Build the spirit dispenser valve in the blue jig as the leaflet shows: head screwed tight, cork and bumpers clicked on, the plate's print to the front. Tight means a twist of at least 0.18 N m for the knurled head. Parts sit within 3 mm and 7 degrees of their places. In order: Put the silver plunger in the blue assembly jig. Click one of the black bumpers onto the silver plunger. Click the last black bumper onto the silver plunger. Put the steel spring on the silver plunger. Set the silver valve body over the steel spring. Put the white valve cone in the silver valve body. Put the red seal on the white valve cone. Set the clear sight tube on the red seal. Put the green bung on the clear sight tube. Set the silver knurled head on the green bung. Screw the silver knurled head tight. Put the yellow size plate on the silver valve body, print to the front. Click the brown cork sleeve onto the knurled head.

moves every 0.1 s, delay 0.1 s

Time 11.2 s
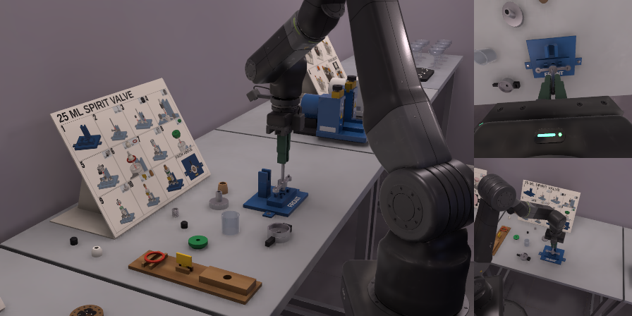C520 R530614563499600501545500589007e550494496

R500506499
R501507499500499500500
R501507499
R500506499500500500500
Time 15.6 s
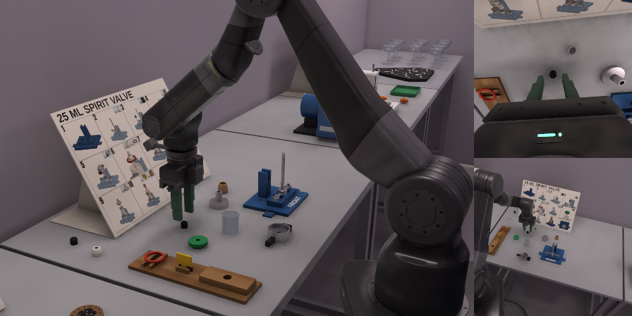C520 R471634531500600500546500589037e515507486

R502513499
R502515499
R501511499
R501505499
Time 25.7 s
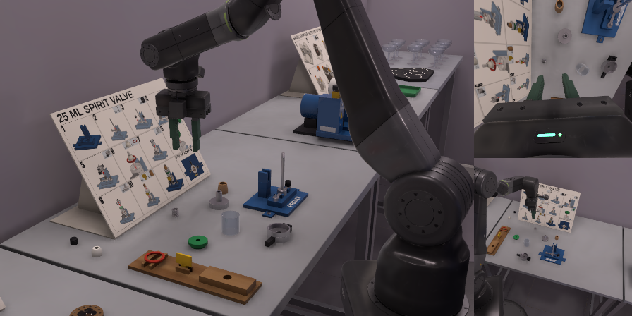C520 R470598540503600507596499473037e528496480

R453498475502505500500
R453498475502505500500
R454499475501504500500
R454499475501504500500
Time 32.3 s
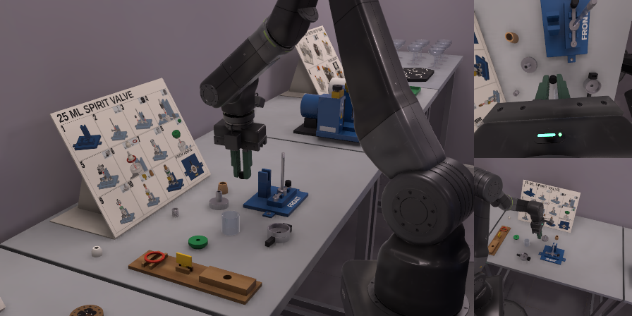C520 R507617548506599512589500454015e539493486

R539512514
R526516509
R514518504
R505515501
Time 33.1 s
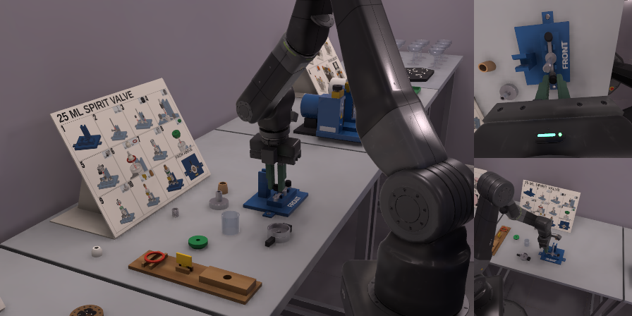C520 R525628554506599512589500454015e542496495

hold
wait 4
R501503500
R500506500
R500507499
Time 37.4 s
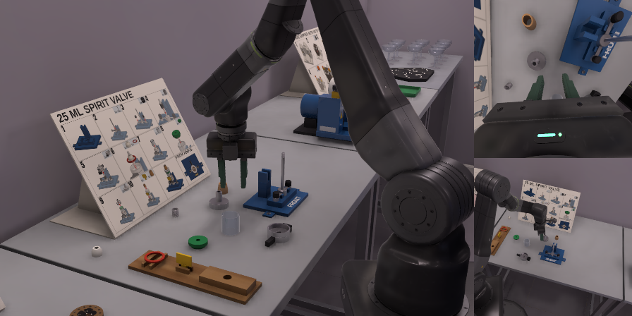C520 R497624550503600508600498493038e531499492

R457498492497481501500
R457498492497482501500
R458499493497482500500
R465504494498484500500
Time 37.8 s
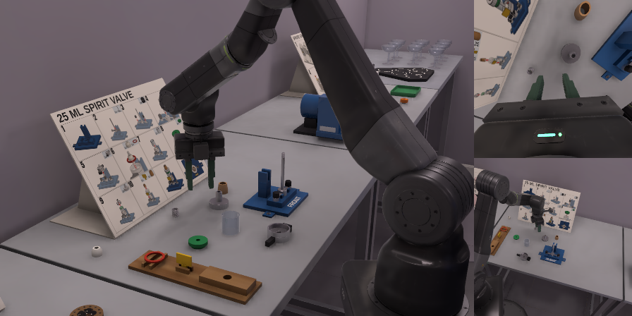C520 R478624547500600503598499520038e522505491

R475509495498487501500
R485513497
R491515498
R496514498500500500500
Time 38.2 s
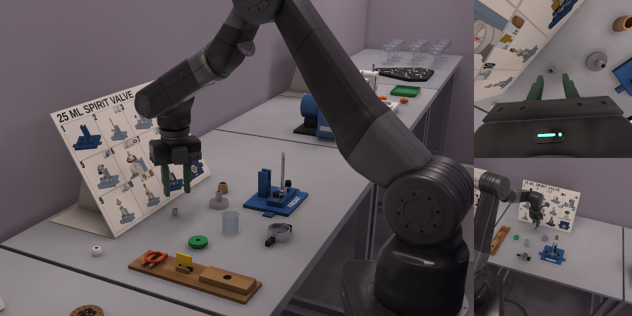C520 R466628546500600500592500538038e515511492

R500509499
R501504499
R501501499
hold
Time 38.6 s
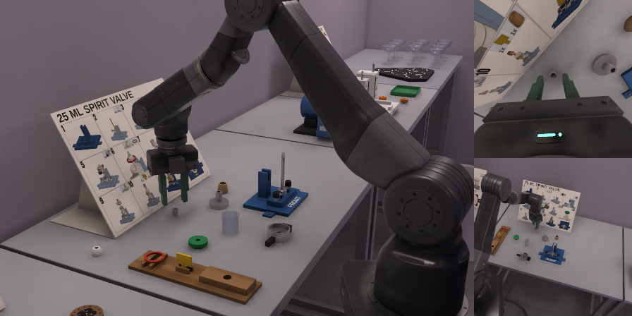C520 R464632545500600500592500538038e512513493

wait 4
R502499500
hold
hold
hold
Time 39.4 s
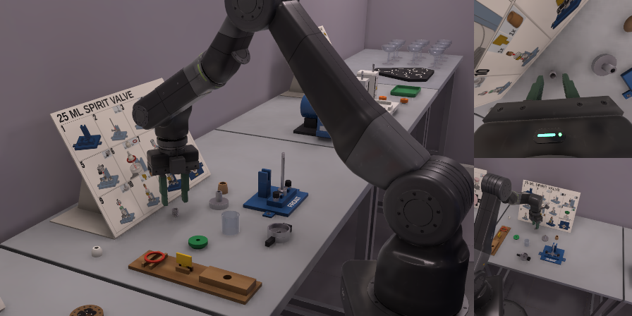C520 R465633546500600500592500538038e512513494

R501505499
R502511499
R502512499
R501509499
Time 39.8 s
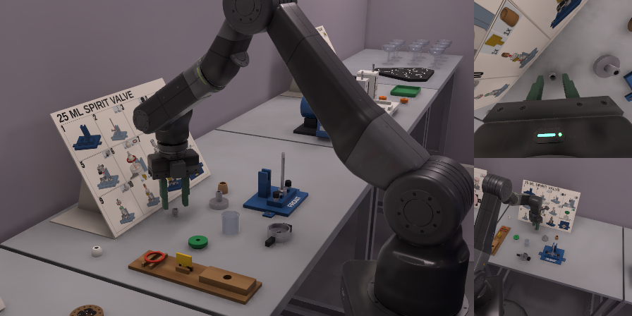C520 R465636546500600500592500538038e512515494

R501505499
hold
hold
R501499499500499500462
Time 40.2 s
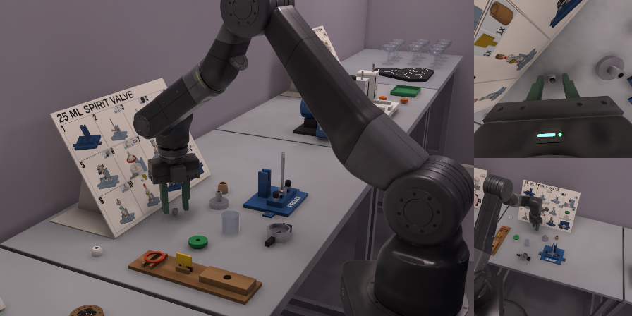C520 R465638546500600500592500538038e511516495

hold
hold
hold
hold
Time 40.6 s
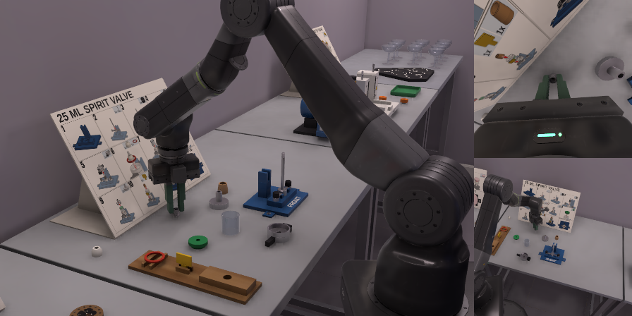C520 R465638546500600500592500539015e510516495

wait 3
R501495499
R503489500
R512479502500497501500
R524471505500493501500
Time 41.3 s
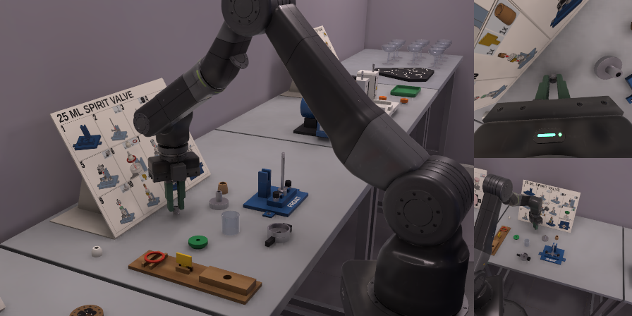C520 R466635546500600500592500540015e513513494

R536469509500489500500
R543471511500487499500
R545473512500486499500
R546473512500486500500
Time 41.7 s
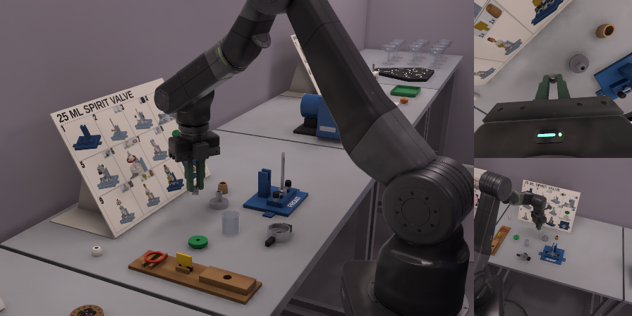C520 R481622550500600500584500554015e526503493

R546473512500486500500
R546472511500486499500
R546473511500486499500
R546473512500486500500
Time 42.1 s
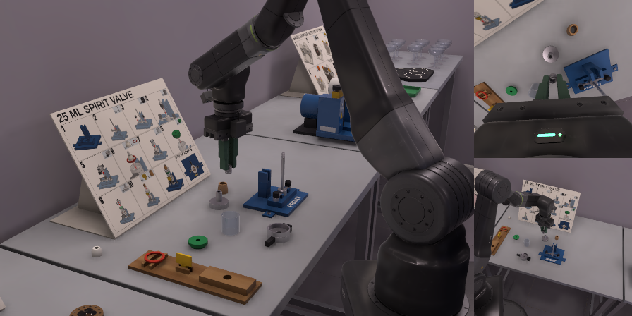C520 R501611555500600500570500571015e540495491

R546473512501486500500
R545474511501486499500
R541478510500487499500
R534485509500489499500
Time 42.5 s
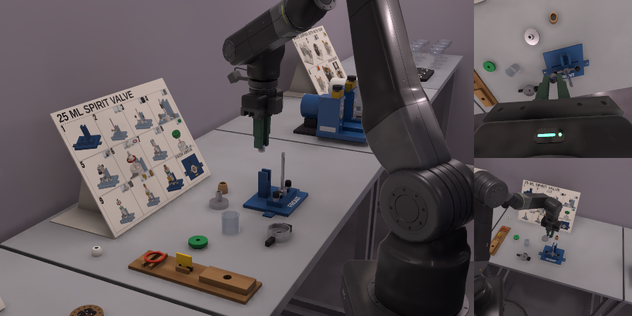C520 R518601560499600500556500583015e549491489

R523497506500493500500
R513508502500497500500
R506511500
R502508500
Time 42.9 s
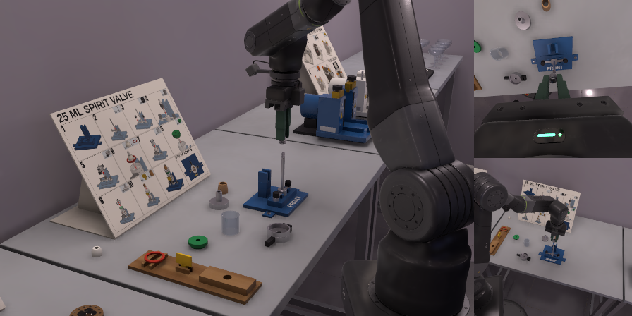C520 R529600563499600500546501589015e554490490

R500505499
hold
R500500499
hold
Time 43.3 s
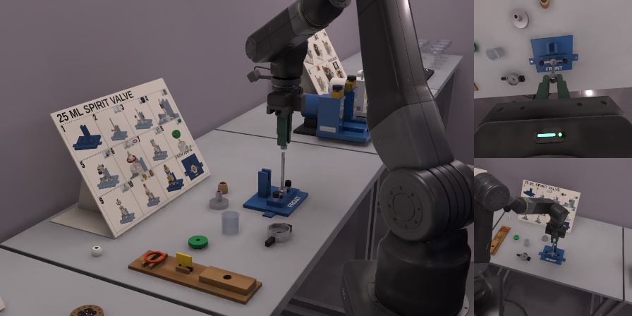C520 R530602563500600500546500589015e554490491

hold
hold
hold
R500500499
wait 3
R499503499
R499506499
R499509499
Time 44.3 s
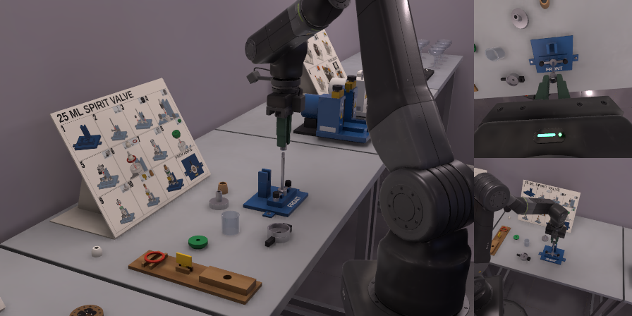C520 R529604563500600500546500589015e553491492

R500512499
R500518499
R500525500
R501531499
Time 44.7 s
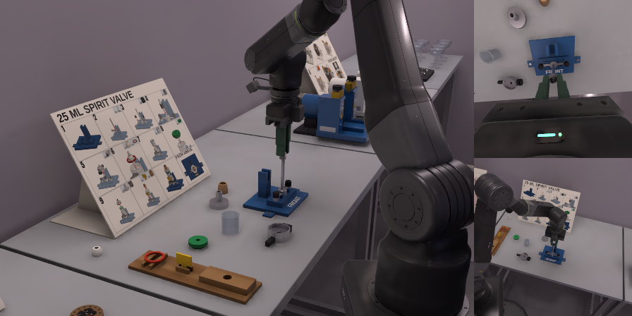C520 R529610563500600500546500589015e552492494

R501534499
R500531499
R500525499
R500517499
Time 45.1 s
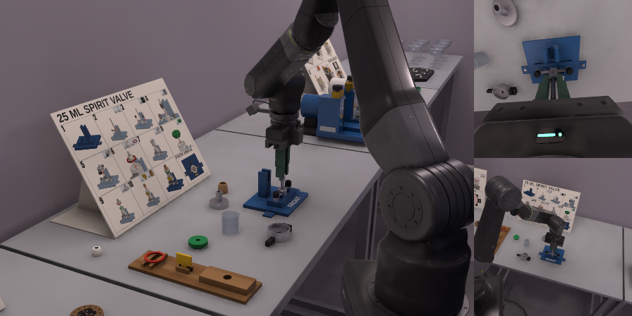C520 R529624563500600500546500589015e547497501

R501510499
R501505499
R500503499
R500501499
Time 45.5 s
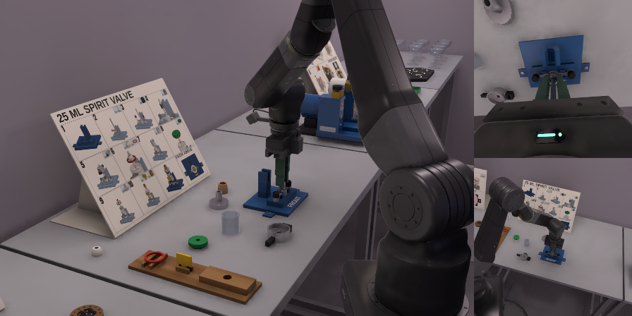C520 R529628563500600500546500589015e546500504

hold
hold
R500500499500499500515
R500500499500499500512
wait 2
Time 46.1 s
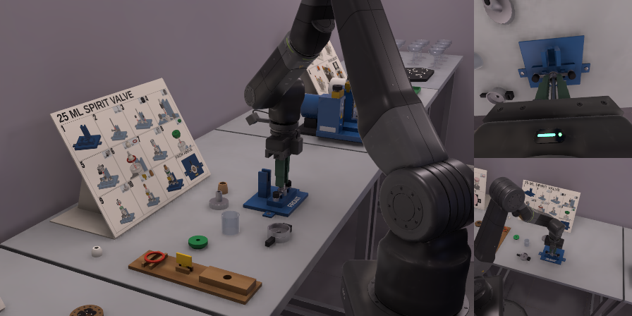C520 R529628563500600500546500589015e545500504

hold
hold
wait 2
R501494499
R501487499
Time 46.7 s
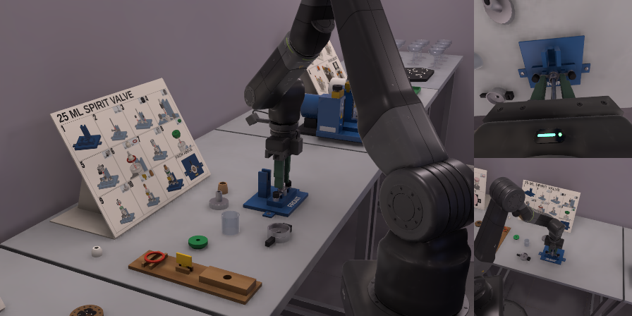C520 R529629563500600500546500589027e546499504

R500473499
R500460499
R500451497
R500450494500499500500
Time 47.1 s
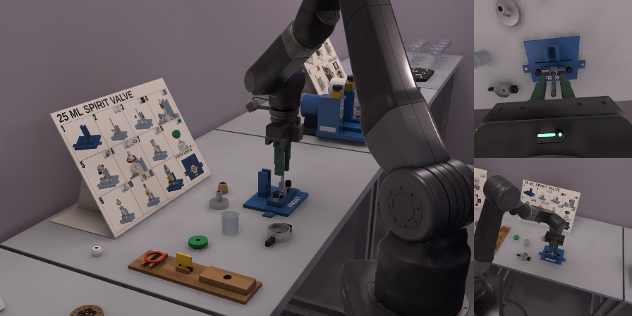C520 R529615563499600500546500589027e550493495

R499461486500493500500
R498476478500485500500
R497491473500477499500
R497502470500472499540
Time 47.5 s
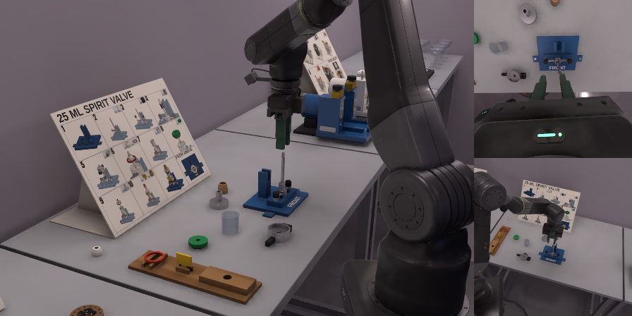C520 R528601556499600500531500595027e555487485

R497511467500470500540
R496515465500470500540
R496516464500470500532
R496517464500470500500
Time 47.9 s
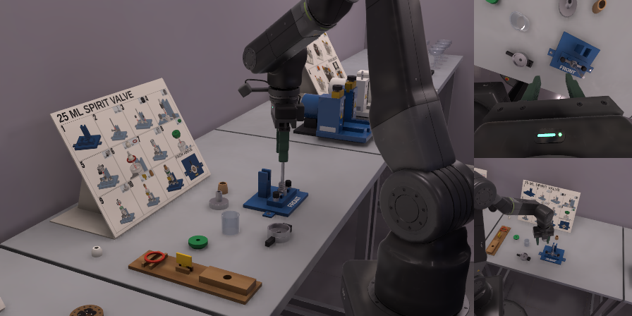C520 R527605544500600500493500600061e555486480

R496517464500471500500
R496517464500471500500
R497518467500470500500
R497521472500472500500
